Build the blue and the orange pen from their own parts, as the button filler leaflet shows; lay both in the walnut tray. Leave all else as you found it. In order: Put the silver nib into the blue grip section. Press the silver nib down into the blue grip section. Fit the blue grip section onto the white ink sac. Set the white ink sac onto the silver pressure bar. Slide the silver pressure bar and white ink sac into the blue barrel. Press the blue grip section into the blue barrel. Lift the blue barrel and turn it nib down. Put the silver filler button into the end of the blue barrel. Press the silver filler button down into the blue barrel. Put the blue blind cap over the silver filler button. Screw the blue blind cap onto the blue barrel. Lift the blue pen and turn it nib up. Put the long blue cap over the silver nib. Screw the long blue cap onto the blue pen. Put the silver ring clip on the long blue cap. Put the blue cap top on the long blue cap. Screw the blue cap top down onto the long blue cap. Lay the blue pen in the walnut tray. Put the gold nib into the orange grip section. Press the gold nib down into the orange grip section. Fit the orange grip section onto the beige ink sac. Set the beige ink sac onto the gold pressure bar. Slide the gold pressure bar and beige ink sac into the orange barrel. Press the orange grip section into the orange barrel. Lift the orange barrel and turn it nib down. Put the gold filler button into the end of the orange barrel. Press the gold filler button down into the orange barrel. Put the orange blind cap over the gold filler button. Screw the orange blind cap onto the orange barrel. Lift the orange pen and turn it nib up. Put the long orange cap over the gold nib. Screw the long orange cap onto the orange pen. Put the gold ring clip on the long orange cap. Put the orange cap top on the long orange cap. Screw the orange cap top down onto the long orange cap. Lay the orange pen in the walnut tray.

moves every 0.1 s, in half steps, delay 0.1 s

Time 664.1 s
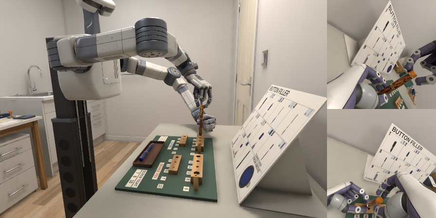C512 R540540459497600503581504442021t515529624i524565626m506565625r490541563l478540556e490479395 L541563460442499418419492558009t516466625i524443626m506442625r490457556l478459551e511510560

R499500496505390497500r500500502
R498500498505392497500e457504419
R498500500505398497500r500499501
R500498502505406497500e472496458
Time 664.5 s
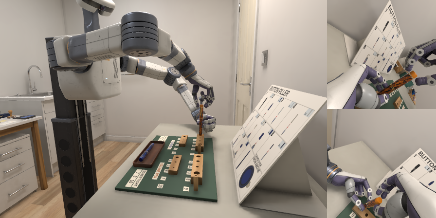C512 R540540458496600503600504509021t515529624i524565626m507565625r490541566l479539559e483480379 L541563460442499418419492558009t516466625i525443626m506442625r490457556l478459551e511510560

R502500500505434497500
R504498499503470496500
hold
hold
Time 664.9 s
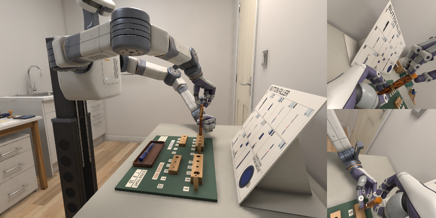C512 R540540458497600503585501553021t515529624i524565626m507565625r490540566l479539560e479480373 L541563460442499418419492558009t516466625i525443626m506442625r490457556l478459551e511510561

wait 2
R498500500
hold
R498502500500500502500
hold
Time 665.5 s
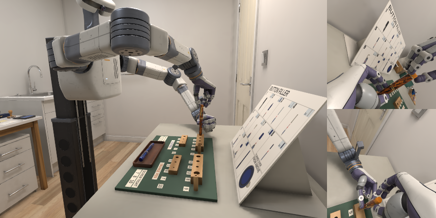C512 R540540458497600503585501553021t515529624i524565626m507565625r490540566l479539560e478480373 L541563460442499418419492558009t516466625i525443626m506442625r490457556l478459551e511510560

hold
hold
R500498502498486498500
R499496506496468497500
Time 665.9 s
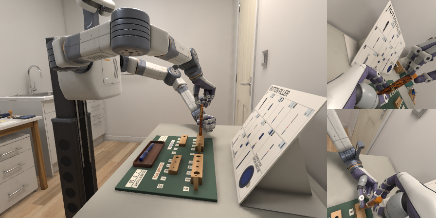C512 R540540458496600503584502553021t515529624i524565626m507565625r490540566l479539560e479480373 L541563460442499418419492558009t516466625i525443626m506442625r490457556l478459551e511510560

R501498504498448500500
R502500502500430500500
R502500498502420498500
R500500498504414499500
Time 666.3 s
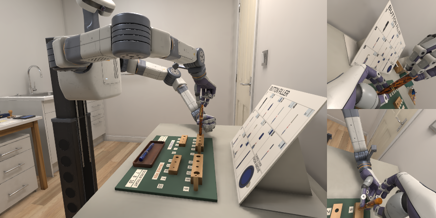C512 R540540459496600500561502579021t515529624i524565626m507565625r490540566l479539560e479483374 L541563460442499418419492558009t516466625i525443626m506442625r490457556l478459551e511510560

R500502500504408501500
R500502502502402500500
R500500502502398498500
R500500502504396499500
